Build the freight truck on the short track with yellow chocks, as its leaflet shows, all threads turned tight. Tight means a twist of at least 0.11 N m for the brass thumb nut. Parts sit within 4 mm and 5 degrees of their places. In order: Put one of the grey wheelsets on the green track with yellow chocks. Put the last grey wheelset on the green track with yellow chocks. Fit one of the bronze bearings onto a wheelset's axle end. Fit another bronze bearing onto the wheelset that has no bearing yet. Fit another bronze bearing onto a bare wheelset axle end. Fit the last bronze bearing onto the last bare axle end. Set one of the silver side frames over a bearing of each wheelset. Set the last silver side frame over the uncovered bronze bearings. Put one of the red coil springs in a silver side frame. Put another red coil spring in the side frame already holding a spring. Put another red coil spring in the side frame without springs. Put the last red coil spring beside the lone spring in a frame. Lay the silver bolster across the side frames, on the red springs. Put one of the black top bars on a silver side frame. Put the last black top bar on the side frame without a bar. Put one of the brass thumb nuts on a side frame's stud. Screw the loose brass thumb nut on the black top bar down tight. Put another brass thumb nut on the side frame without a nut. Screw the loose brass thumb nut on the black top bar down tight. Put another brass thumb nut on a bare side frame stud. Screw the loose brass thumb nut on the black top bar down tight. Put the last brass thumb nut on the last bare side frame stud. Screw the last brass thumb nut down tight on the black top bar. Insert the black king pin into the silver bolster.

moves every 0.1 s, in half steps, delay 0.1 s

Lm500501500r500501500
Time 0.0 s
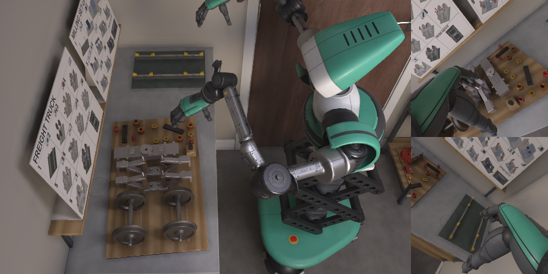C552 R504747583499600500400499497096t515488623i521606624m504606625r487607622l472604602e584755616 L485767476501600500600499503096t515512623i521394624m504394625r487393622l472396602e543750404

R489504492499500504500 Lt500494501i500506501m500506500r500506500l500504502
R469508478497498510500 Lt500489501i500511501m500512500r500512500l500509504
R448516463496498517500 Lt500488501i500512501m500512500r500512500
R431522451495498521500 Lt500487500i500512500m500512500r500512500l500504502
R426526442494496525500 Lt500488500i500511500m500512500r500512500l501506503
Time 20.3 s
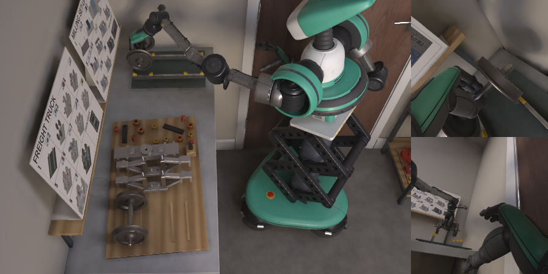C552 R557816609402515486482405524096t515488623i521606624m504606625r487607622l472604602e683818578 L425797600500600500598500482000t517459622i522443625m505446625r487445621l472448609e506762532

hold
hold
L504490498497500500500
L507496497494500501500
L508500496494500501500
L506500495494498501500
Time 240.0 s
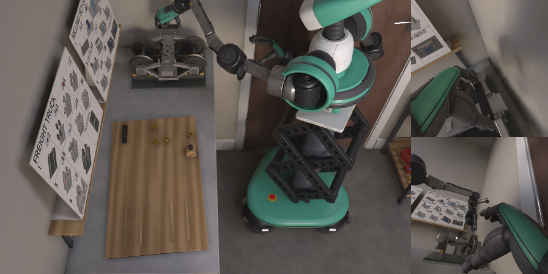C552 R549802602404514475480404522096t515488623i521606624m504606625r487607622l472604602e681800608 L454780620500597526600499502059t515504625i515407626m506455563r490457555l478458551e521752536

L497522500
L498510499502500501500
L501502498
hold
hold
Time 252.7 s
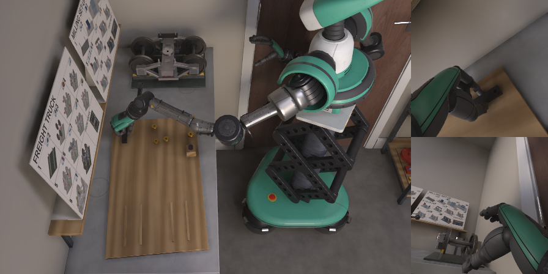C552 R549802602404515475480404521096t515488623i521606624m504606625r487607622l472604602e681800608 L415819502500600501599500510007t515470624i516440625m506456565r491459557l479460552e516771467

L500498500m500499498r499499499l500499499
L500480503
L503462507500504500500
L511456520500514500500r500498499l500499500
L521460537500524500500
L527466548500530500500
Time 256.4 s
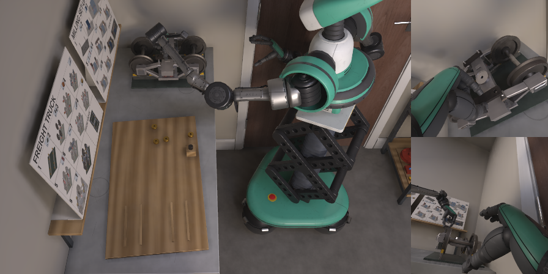C552 R549802602404515475480404522096t515488623i521606624m504606625r487607622l472604602e681800608 L455784577501600500503500400007t515469624i516440625m506455563r490457556l478458551e508761497

L502506501
L502508501
L500508500
L500508500
L500508500
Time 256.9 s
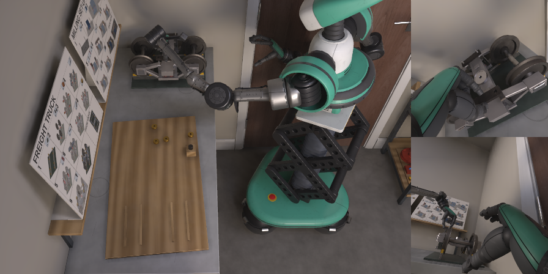C552 R549802602404515475480404522096t515488623i521606624m504606625r487607622l472604602e681800608 L455786577503600501502501400007t515469624i516440625m506455563r490457556l478458551e509762498

L500508500
L500510500
L500510500
L500508500
L500508500t502486496
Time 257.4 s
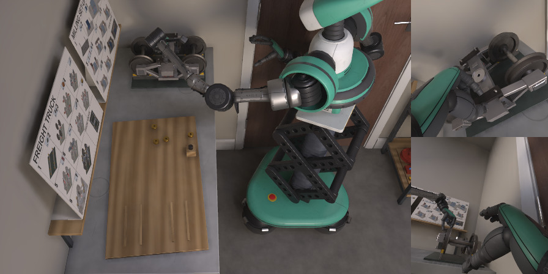C552 R549802602404515475480404522096t515488623i521606624m504606625r487607622l472604602e681800608 L455789578503600501502501400007t515469624i516440625m506455563r490457556l478458551e509764498

L501510498
L501508498
L500506500
hold
L502500501498500499500
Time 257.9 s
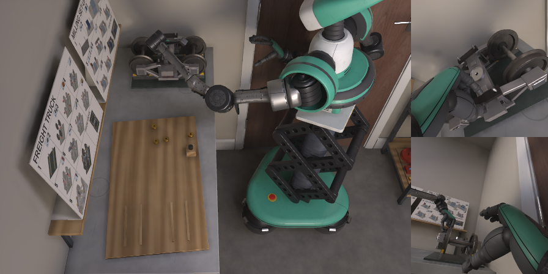C552 R549802602404515475480404521096t515488623i521606624m504606625r487607622l472604602e681800608 L455791577503600501502501400007t515469624i516440625m506455563r490457556l478458551e509765497

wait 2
Lt501493498i501506498
Lt500499500i500500501
Lt500501500i500499500
Lt500502500i500499500
Lt500502500i500498499
Lt500503500i499497500
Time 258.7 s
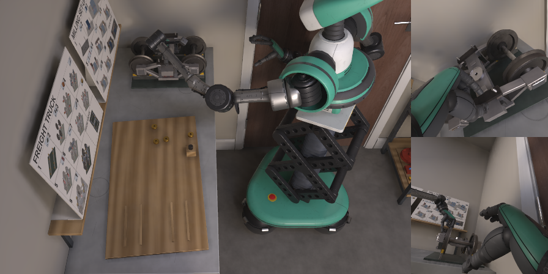C552 R549802602404515475480404522096t515488623i521606624m504606625r487607622l472604602e681800608 L455791578503600501502501400010t515472624i515438626m506455563r490457556l478458551e509765498

Lt500506500i499492500m500502503r500501504l501502502
Lt500505500m500501503l500501502
Lt500502500m500501507r500502507l501502505
Lm500500506l500500504
Lm500500504r500499503l500501503
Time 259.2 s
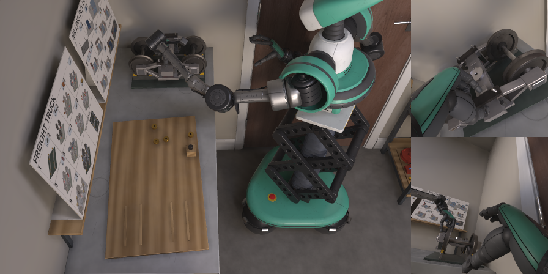C552 R549802602404515475480404522096t515488623i521606624m504606625r487607622l472604602e681800608 L455791578503600501502501400019t515477624i515429626m506457568r490459562l479460555e509765498

Lm500500502r500500502l500500502
L500488500m500500502r500500502
L500466500r500501502l500500502
L500456500m500500502
L501460498m500500502
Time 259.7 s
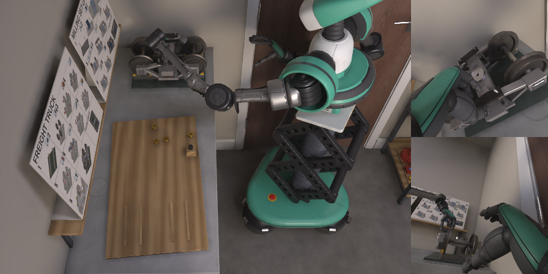C552 R549802602404515475480404521096t515488623i521606624m504606625r487607622l472604602e681800608 L455787578503600501502501400018t515476624i515429626m507457572r490459565l478460558e509762498

L501474498l501500501
L500488500
L500498500
hold
hold
hold
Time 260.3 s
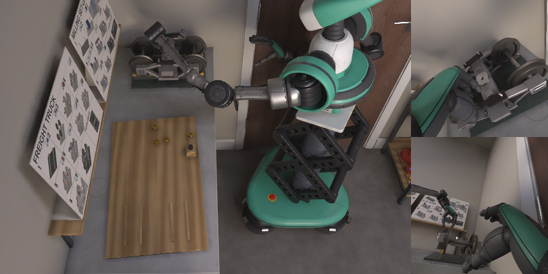C552 R549802602404515475480404521096t515488623i521606624m504606625r487607622l472604602e681800608 L455782578503600501502501400018t515476624i515429626m507457574r490459566l479460559e508760499

hold
Lt500504501i501495501m499500505
Lt500515502i500484502m499495523
Lt500526501i506473500m498473543
Lt501529498i506476498m498449544
Lt501522497i506481497m500449527
Li505490498m503466507
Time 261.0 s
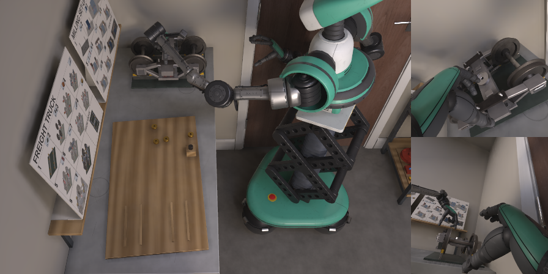C552 R549802602404515475480404521096t515488623i521606624m504606625r487607622l472604602e681800608 L455782577503600501502501400087t515508624i521399625m504412625r490459566l479460559e508760499

Li503495499m502481500
hold
L502500497t499497501i500503501m500504500
L509500480497500500500t499492501i500508501m500512500
L518500457493498500500t500486501i500511501m500512500
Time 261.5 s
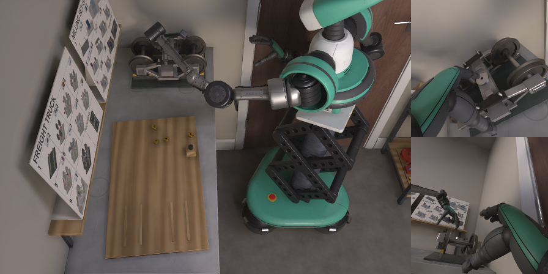C552 R549802602404515475480404522096t515488623i521606624m504606625r487607622l472604602e681800608 L456783576503600500502500400094t515509624i523398625m506402625r490459566l479460559e508761497

L529502435488496499500t500487500i500512500m500511500
L535502419487496498500t500489500i500511500m500512500
L538504412486496500500t500488500i500511500m500512500
L538506409487498501500t500485500i500511500m500512500e518504412
L536512408492500504500t500488500i500511500m500511500
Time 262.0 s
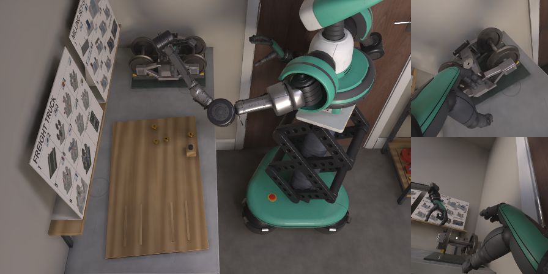C552 R549802602404515475480404521096t515488623i521606624m504606625r487607622l472604602e681800608 L465784554502599489506489401054t515488624i523417626m506420625r490459566l479460559e511765476

L535516405498500506500t500491500i500511500m500505500
L538514405501504506500t500498500i500505500m500504500
L540508406502508504500t500498500i500504500
L537512406503508502500m500503500
L533520408504506501500t501494499i500505499m500504499r500500499l500500499
